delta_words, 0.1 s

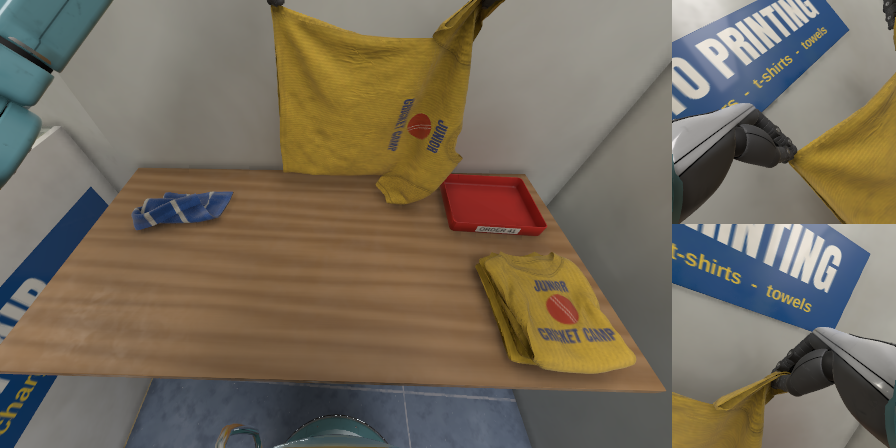R 238 90 535, -24 80 55, 38 -45 81, 0, tips 14 39 125, 22 49 125, 4 46 125. L -103 104 586, 27 84 47, -42 54 -73, 0, tips 14 -47 123, 22 -48 125, 4 -46 124. Base. Head 0 50. Camera 581, 0 77 64, 100 0 0

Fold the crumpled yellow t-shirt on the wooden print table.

R left 5 down 18 near 18 tipnear 2 ccw 5t506537480i496475486m502489493 L left 5 down 20 near 16 tipnear 1 tipleft 1t506468482i496524487m501509495
